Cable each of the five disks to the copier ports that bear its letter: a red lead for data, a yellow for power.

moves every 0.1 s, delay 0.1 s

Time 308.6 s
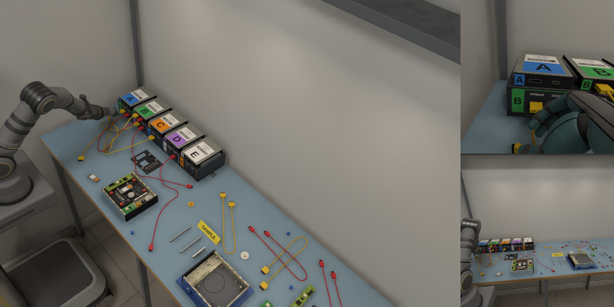C546 R385787581476579557592500538021t513522604i518556605m503556605e363695488

hold
R500503500
hold
hold
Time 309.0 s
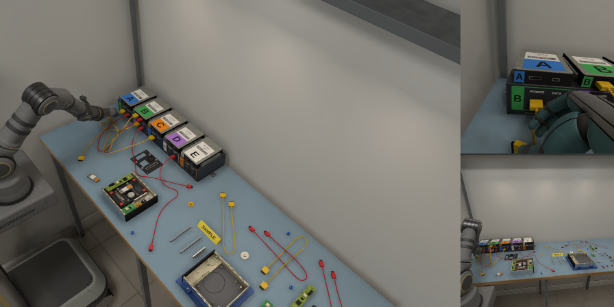C546 R385788581476579557592500538021t513522604i518556605m503556605e364696488

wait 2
R500503501500501500500t500503500i500499500m500499500
R498507503499502500500t501509498i500495499m500497499
R497513504499503499500t500503499i500498499m500498499
R497516505499504499500t500498500i500500501m500499500
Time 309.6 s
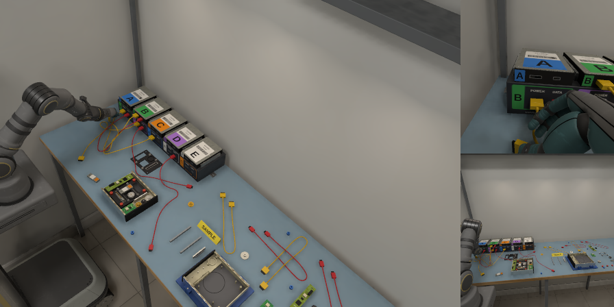C546 R385789581477579557593500538017t513526604i518555605m503555605e364697489

R498516503i500502501
R499513502
hold
R500504500
